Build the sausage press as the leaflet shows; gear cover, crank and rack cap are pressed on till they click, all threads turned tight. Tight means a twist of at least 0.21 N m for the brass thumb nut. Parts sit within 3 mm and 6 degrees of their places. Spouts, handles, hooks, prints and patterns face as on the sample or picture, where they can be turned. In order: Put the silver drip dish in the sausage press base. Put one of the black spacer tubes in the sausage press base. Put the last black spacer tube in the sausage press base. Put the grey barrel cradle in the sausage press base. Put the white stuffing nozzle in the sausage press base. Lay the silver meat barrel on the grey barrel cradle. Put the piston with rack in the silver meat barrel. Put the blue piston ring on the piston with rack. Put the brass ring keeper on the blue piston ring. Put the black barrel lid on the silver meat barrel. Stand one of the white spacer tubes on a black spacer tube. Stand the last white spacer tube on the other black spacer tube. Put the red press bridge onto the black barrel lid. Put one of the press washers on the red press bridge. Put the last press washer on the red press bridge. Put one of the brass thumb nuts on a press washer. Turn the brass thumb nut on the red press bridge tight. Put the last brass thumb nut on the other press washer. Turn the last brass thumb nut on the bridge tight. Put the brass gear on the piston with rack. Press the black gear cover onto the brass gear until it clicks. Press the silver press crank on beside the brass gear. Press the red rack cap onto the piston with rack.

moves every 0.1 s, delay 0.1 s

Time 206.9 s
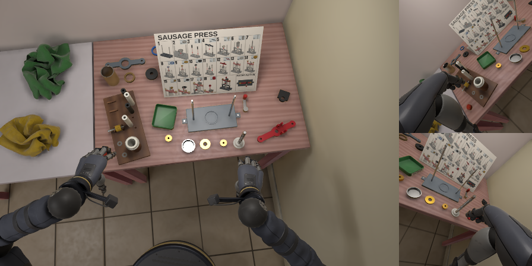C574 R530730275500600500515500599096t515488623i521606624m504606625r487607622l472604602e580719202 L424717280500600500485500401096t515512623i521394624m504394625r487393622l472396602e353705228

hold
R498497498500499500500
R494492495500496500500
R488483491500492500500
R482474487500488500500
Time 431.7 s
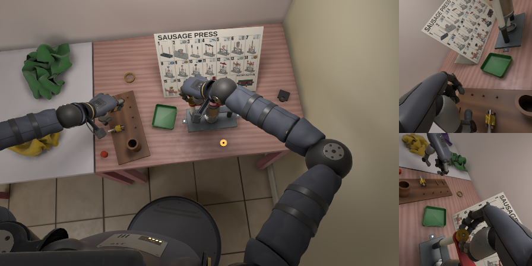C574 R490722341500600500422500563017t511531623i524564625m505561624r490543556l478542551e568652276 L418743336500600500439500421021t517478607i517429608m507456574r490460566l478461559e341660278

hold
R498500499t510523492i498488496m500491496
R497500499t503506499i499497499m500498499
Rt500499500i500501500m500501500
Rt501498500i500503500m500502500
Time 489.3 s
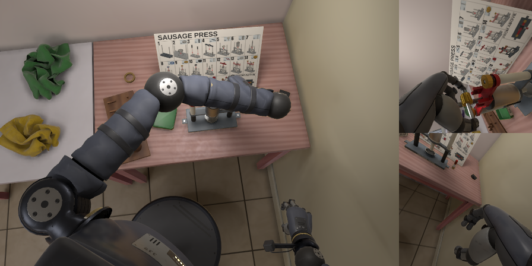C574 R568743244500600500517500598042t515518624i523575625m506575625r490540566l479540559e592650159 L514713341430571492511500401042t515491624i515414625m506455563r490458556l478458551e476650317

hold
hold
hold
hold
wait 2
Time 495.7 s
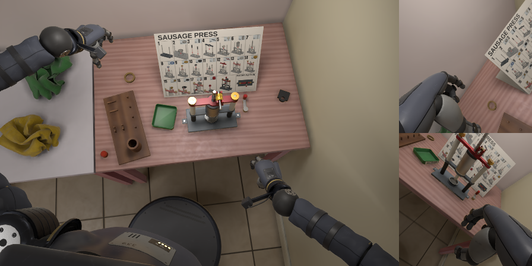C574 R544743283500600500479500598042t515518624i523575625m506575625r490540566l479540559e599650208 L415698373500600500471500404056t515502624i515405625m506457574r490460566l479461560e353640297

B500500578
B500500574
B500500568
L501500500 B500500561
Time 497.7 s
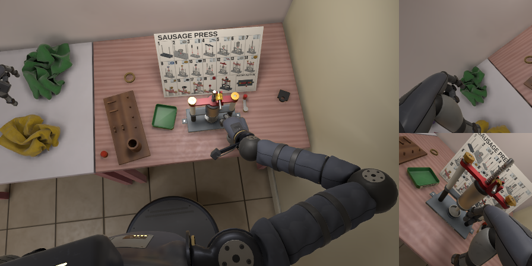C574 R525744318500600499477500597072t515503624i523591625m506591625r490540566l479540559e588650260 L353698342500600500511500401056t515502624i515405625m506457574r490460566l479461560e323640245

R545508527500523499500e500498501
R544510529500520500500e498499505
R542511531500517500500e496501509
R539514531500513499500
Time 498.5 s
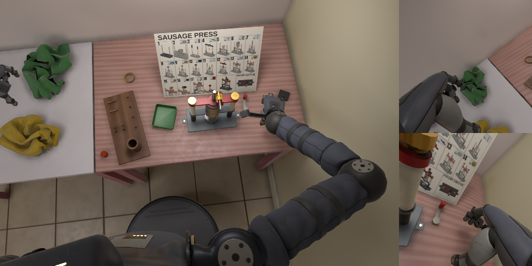C574 R560755343499600500524500597073t515503624i523591625m506591625r490540566l479540559e585653265 L352698342500600500511500401056t515502624i515405625m506457574r490460566l479461560e323640245

R535518534500506499500e480511528
R535518534500506499500
R534516534501506499500e474517527 L500500500
R529515528501505499500e476521519
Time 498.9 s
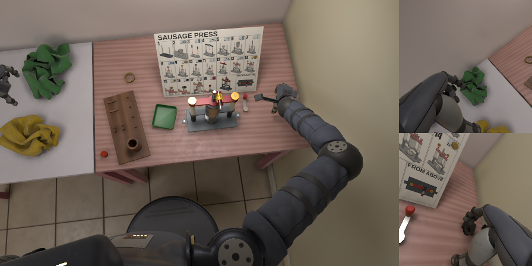C574 R577764360500600499533501594073t515503624i523591625m506591625r490540566l479540559e574659280 L352698343500600500511500401056t515502624i515405625m506457574r490460566l479461560e323640245

R524512523501504500500e478523514
R518508517500503500500e481521511
R512505511e486516506
R506503505e493510502
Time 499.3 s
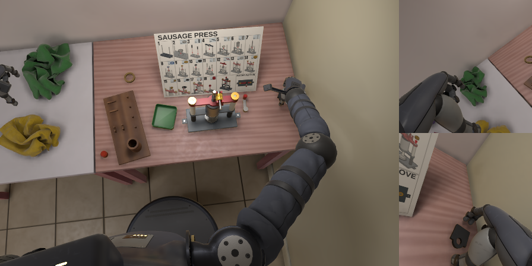C574 R585767367499600500537501593073t515503624i523591625m506591625r490540566l479540559e566668284 L353698343500600500511500401056t515502624i515405625m506457574r490460566l479461560e323640245

hold
hold
R500500500
hold
Rt500505500i500496500m500496500
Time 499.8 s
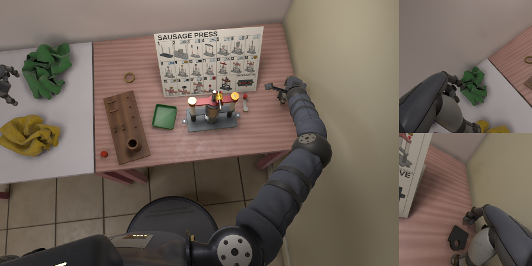C574 R586768367500600500537500593073t515503624i523591625m506591625r490540566l479540559e565669284 L352698343500600500511500401056t515502624i515405625m506457574r490460566l479461560e323640245

R500505499500501500500t500507500i500494500m500495500
R500510498t500507500i500494500m500495500
R500512499t500506500i500494500m500495500
R501510500t500505500i500494500m500495500
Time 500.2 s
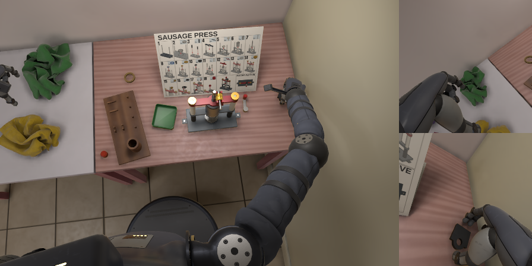C574 R586770367500600500538500593061t515510624i523585625m506586625r490540566l479540559e564671285 L352698343500600500511500401056t515502624i515405625m506457574r490460566l479461560e323640245

R500507500t500504500i500495500m500495500
Rt500504500i500495500m500495500
Rt500504500i500495500m500495500
Rt500504500m500495500
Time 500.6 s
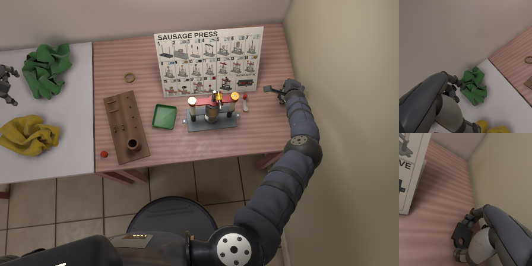C574 R586772367500600500538500592049t515515624i523579625m506579625r490540566l479540559e562674285 L352698342500600500511500401056t515502624i515405625m506457574r490460566l479461560e323640245

Rt500499500i500495500m500496500
Rt500505500i500497500m500498500
R500501499t502525495i499489498m500489497r500501498l500500499
Rt504543486i498480496m499481494r500500497l500500497
Rt505548481i498476494m499477492
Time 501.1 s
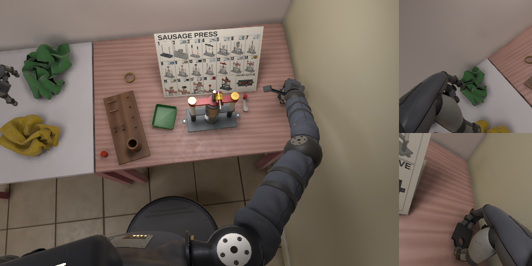C574 R586772367500600500538500592044t515518624i523577625m506577625r490540564l479540558e562674285 L352698342500600500511500401056t515502624i515405625m506457574r490460566l479461560e323640245

Ri498476494r500500497
Rt505547480i498473493m499474491r500500497l501501498
Rl501501498
Rr500500497l501501498
R500500499l500500498
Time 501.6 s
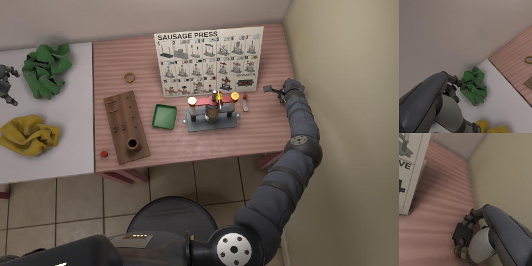C574 R586772367500600500538500592043t515519624i523576625m506577625r490540560l479541554e562674285 L352698342500600500511500401056t515502624i515405625m506457574r490460566l479461560e323640245

R499495499500501500500
R497488498500502500500t505546481i498475493m500476491r500501498l500500498
R491482496500505500500t503539486i498480495m500480493r500501498l500501498e515475499
R485479494499507500500t503535489i498482496m499482495e516474497
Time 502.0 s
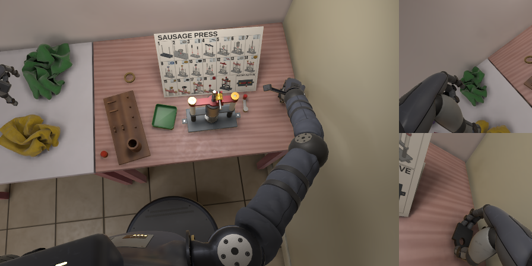C574 R585769367500600500540500592043t515518624i524576625m507577625r490541558l479541552e564670285 L353698343500600500511500401056t515502624i515405625m506457574r490460566l479461560e323640245

R483477495500509500500t503539486i498480495m499480493r499501499l500501499e515478494
R478472493500512500500t505544483i498477494m499477492
R471464491500515500500t505548479i498474493m499475491r500501499
R467458490500517500500r500502499
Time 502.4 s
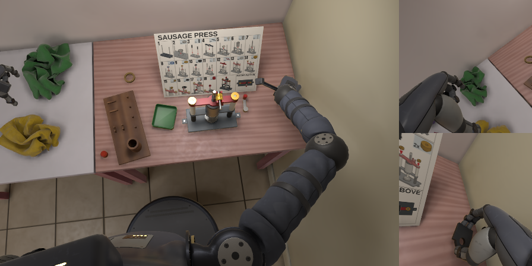C574 R574756363500600500556500583043t515518624i524576625m507577625r490542557l478542551e573658281 L353698343500600500511500401056t515502624i515405625m506457574r490460566l479461560e323640245

R466457489500517500500
R466458489500517500500e503481501
R466458489499518500500e499482504
R466458490499518500500e494484509
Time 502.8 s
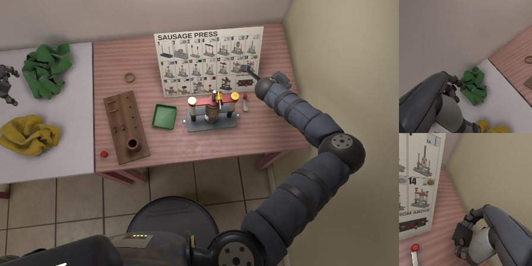C574 R562740360500600501573499568043t514519624i524576625m506577625r490543556l478542551e575652280 L352698342500600500511500401056t515502624i515405625m506457574r490460566l479461560e323640245

R466459490499517500500
R466460489499517501500
R466459489499517501500
R466459489498518500500e485485516
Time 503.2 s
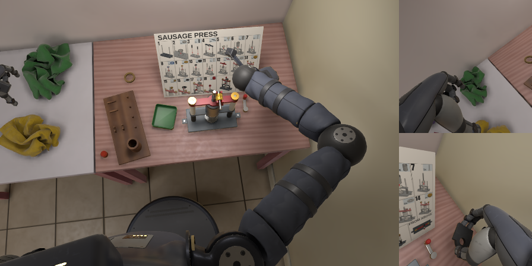C574 R546720355500600502589499545043t514519624i524576625m506577625r490543556l478542551e572644284 L352698343500600500511500401056t515502624i515405625m506457574r490460566l479461560e323640245

R465459489498518500500e480481518
R465460489499517500500e480480517
R466461489499516500500e479483516
R464469488499513501500e476487517
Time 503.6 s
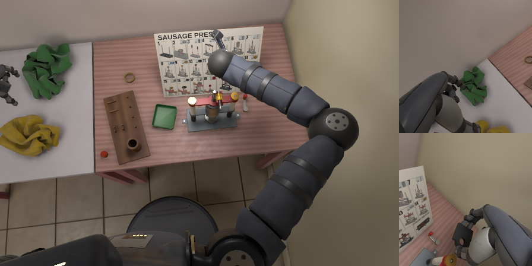C574 R533705351501600501597499524043t514519624i524576625m506577625r490543556l478542551e566638290 L352698343500600500511500401056t515502624i515405625m506457574r490460566l479461560e323639245

R461478486498510501500e475485516
R461488486499506501500e473479515
R465497487499503500500e475479512
R474502489t506544483i498477494m499477492e480487509
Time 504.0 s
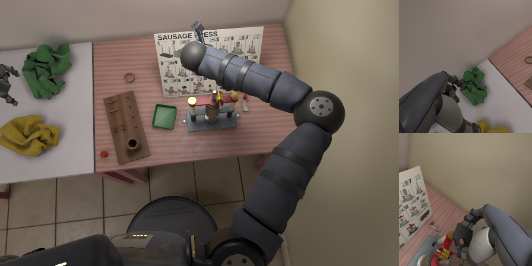C574 R518697346500600501599500511043t514519624i524576625m506577625r490543556l478542551e556631296 L352698343500600500511500401056t515502624i515405625m506457574r490460566l479461560e323640245

R483501493t505539486i498480495m499479493
R492501496t505535489i498482496m500481494
hold
hold
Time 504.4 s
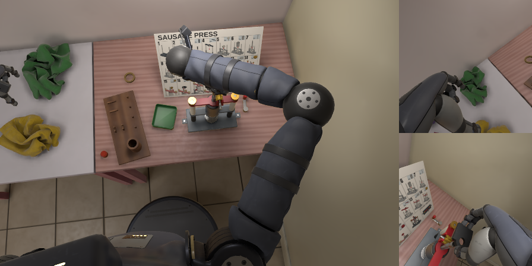C574 R511698343500600500599500511043t516518624i523576625m507577625r490543556l478542551e550628299 L352698343500600500511500401056t515502624i515405625m506457574r490460566l479461560e323640245

hold
hold
hold
R500500500
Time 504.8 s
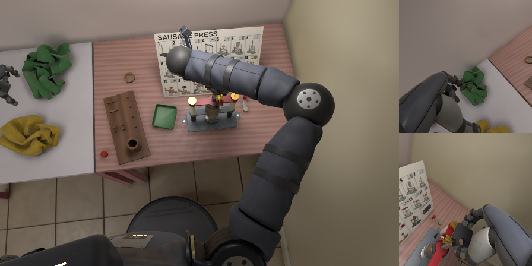C574 R511698343500600500599500511043t516518624i523576625m507577625r490543556l478542551e550628299 L352698343500600500511500401056t515502624i515405625m506457574r490460566l479461560e323640245

Rt502536488
hold
R499499500
hold
hold
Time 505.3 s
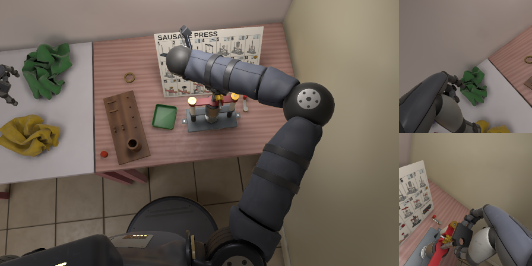C574 R511697343500600500599500511043t515518624i523576625m507577625r490543556l478542551e550628299 L352698343500600500511500401056t515502624i515405625m506457574r490460566l479461560e323640245

R500507500501501499500
R500514500502501498500
R499516500502501498500
R499514500
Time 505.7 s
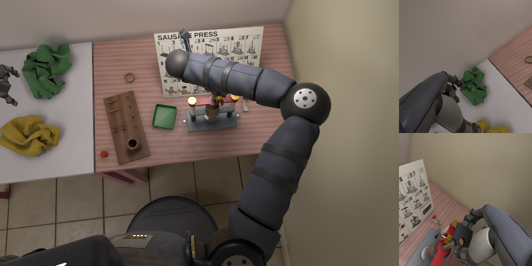C574 R511701343502600501599498510043t515518624i523576625m507577625r490543556l478542551e549629300 L352698342500600500511500401056t515502624i515405625m506457574r490460566l479461560e323640245

R500510500
R500508499
R500509500
R500513500
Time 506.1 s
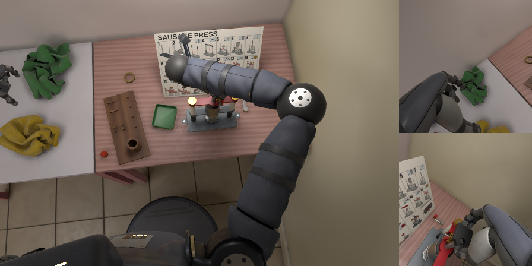C574 R511706343502600502600497509043t515518624i523576625m507577625r490543556l478542551e548633301 L352698342500600500511500401056t515502624i515405625m506457574r490460566l479461560e323640245

R500517500
R500519500e497507502
R500516500e496504502
R500512499
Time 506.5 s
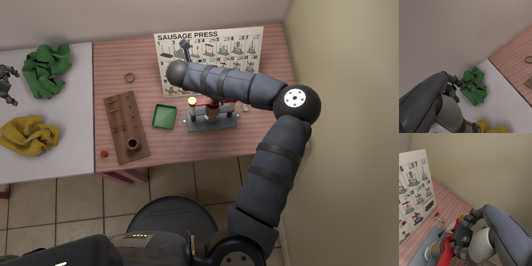C574 R511713344503600502600497509043t515518624i523576625m507577625r490543556l478542551e547635302 L352698343500600500511500401056t515502624i515405625m506457574r490460566l479461560e323640245

R500506499
hold
Rt503540486i499479495m499479493
Rt504544483i498476494m499477492
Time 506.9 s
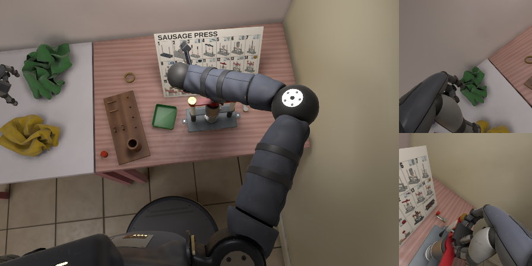C574 R511715343502600502600497509043t516518624i524576625m507577625r490543556l478542551e546636302 L353698343500600500511500401056t515502624i515405625m506457574r490460566l479461560e323640245

Rt504548479i498474493m498474490
R500503500
R500506500
R500508499
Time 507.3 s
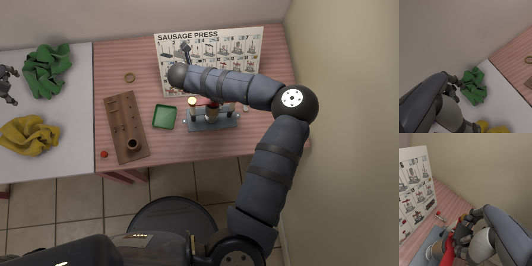C574 R511716344502600502600498509043t515519624i524576625m506577625r490543556l478542551e546636302 L352698343500600500511500401056t515502624i515405625m506457574r490460566l479461560e323640245

R500511499
R500514499
R500516499t505547479m500475491
R500517499499500500500
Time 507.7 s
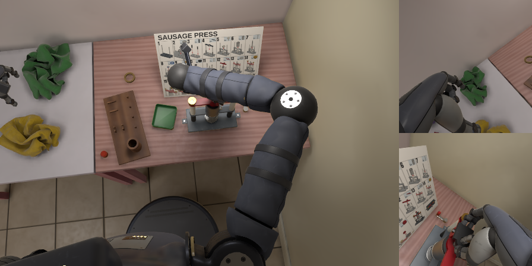C574 R511716344503600503600497509042t515519624i524576625m506577625r490543556l478542551e546637302 L352698342500600500511500401056t515502624i515405625m506457574r490460566l479461560e323640245

R500519499
R500519499
hold
hold
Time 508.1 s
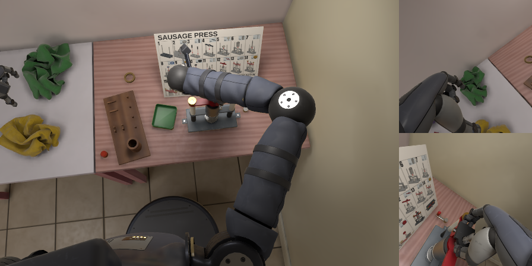C574 R511718344503600504600496508042t517520624i525576625m507577624r490543556l478542551e546638302 L352698342500600500511500401056t515502624i515405625m506457574r490460566l479461560e323640245

hold
R500507499t501526493i498487497m499487497
R500500499t499500500i500499500m500499500
R500500499t500498500i500501500m500501500
Rt500498500i500502500m500502500
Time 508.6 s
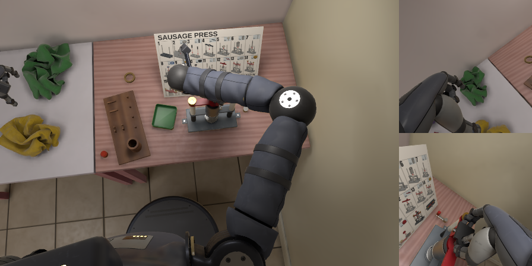C574 R511717344503600503600497509044t517519624i525577625m507578624r490543556l478542551e546638302 L352698342500600500511500401056t515502624i515405625m506457574r490460566l479461560e323640245

Rt500498500i500503500m500503500
Rt499491500i500508500m500508500r500499502l500499501
Rt498489500i499511500m499511500r500500504l500499503
Rt498492500i499507500m499507500r500499504l500499503
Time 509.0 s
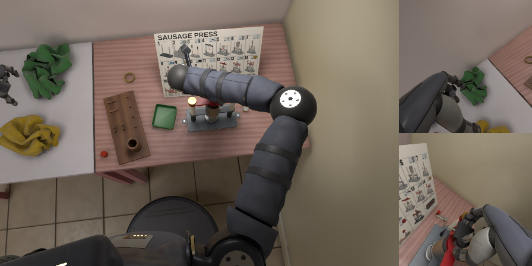C574 R511717343503600502600497509057t517512624i525584625m508584625r490543557l478541552e546638302 L352698342500600500511500401056t515502624i515405625m506457574r490460566l479461560e323640245

Rt499497500i499501500m499501500r500498506l501498506
Rm500497500r500498505l500499503
Ri500498500r500500503l500500503
R500499500r500500502l500500502
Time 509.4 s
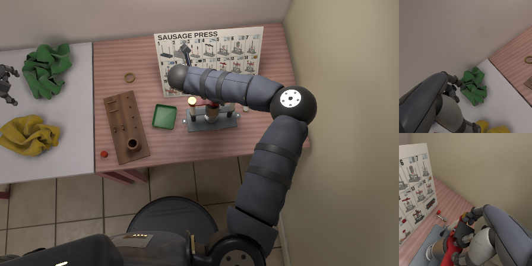C574 R511717343502600502600497509066t516506624i524587625m507587625r490541564l478539557e546638302 L352698343500600500511500401056t515502624i515405625m506457574r490460566l479461560e323640245

Rr500500502l501499502
R500500500l501500501e504510499
Rl501500501e507520497 Le500498500
Re508525496
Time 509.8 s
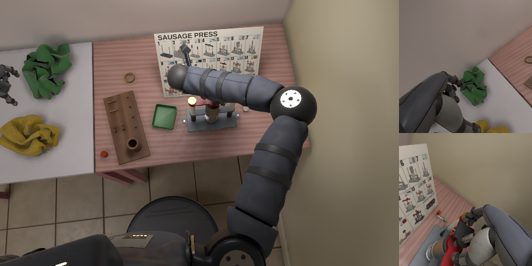C574 R510717343502600502600497509065t515507624i524587625m507587625r490541566l479539559e548642302 L352698343500600500511500401056t515502624i515405625m506457574r490460566l479461560e323639245

Re508527495
Re506526495
Re504526495
Re502526495
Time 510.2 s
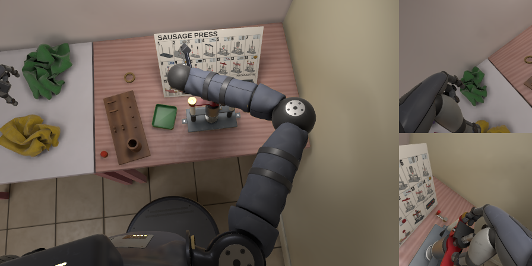C574 R511717343502600502600497509065t515507624i524587625m507587625r490541566l479539559e550650300 L352698343500600500511500401056t515502624i515405625m506457574r490460566l479461560e323640245

Re502521495
hold
hold
hold
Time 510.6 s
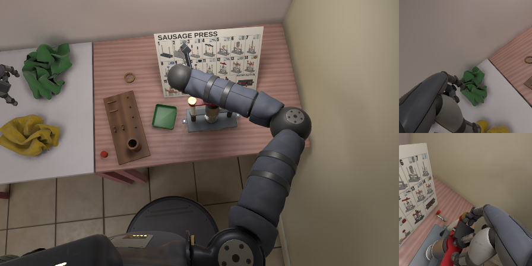C574 R511717343502600502600497509065t515507624i524587625m507587625r490541566l479539559e551658298 L352698343500600500511500401056t515502624i515405625m506457574r490460566l479461560e323640245

R500496493
R503492486500499500500e510489497
R510489480500494500500e519482493
R517489477500488500500e528483486
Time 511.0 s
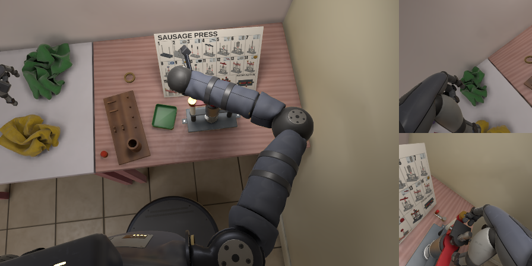C574 R511716341503600502599497510065t515507624i524587625m507587625r490541566l479539559e552657298 L352698343500600500511500401056t515502624i515405625m506457574r490460566l479461560e323640245

R526493479499480500500
R533500486499474500500
R536509495499471500500
R534516504499470500500
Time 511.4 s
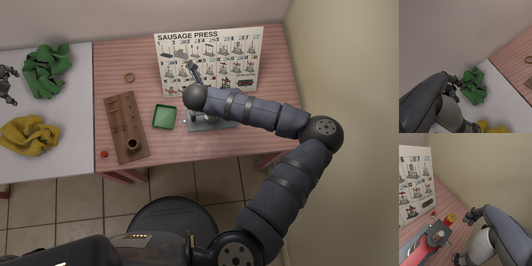C574 R521713333502600503593497536065t515507624i524587625m507587625r490541566l479539559e567651288 L352698342500600500511500401056t515502624i515405625m506457574r490460566l479461560e323640245

R532522510499470500500
R529526514500470500500
R524527514500470500500e519499472
R519525513500470500500e515496477
